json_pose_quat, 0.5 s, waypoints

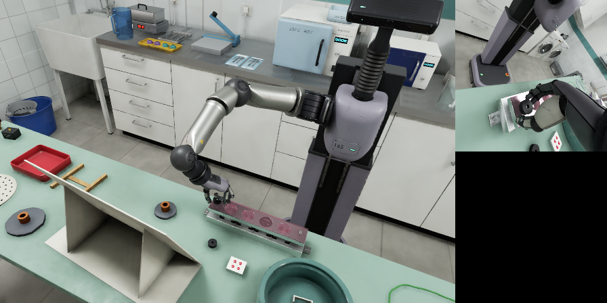R 473 -314 75, 0 -1 -100, -52 86 -1, 32, tips 12 17 104, 20 62 105, 5 61 105, -8 34 55. Base. Camera 1072 -44 765, -74 -30 -61, -42 91 5
{"arm": {"position": [0.473, -0.314, 0.075], "rotation": [0.001, -0.267, 0.964, -0.005], "gripper": 0.032, "thumb": [0.012, 0.017, 0.104], "index": [0.020, 0.062, 0.105], "middle": [0.005, 0.061, 0.105], "ring": [-0.008, 0.034, 0.055]}, "base": [0.000, 0.000, 0.000]}

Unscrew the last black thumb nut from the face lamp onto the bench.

{"arm": {"position": [0.472, -0.313, 0.076], "rotation": [-0.003, 0.368, 0.930, -0.003], "thumb": [0.012, 0.018, 0.104], "index": [0.020, 0.061, 0.105], "ring": [-0.008, 0.034, 0.056]}}
